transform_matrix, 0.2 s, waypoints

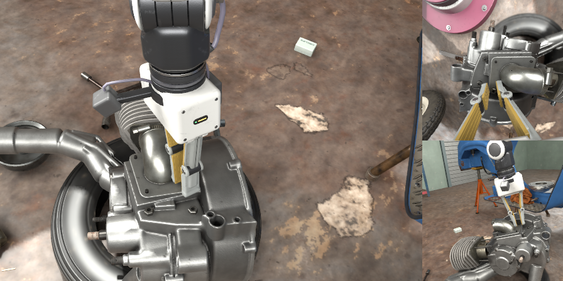R 358 -309 339, -15 -10 -98, 87 47 -18, 18. Camera 24 -275 871, 60 -11 -79, -4 -99 10
matrix: -0.478 0.865 -0.149 0.358 0.878 0.468 -0.099 -0.309 -0.016 -0.178 -0.984 0.339; gripper: 0.018

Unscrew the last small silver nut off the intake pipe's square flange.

matrix: -0.177 0.973 -0.147 0.361 0.978 0.158 -0.135 -0.308 -0.108 -0.168 -0.980 0.338
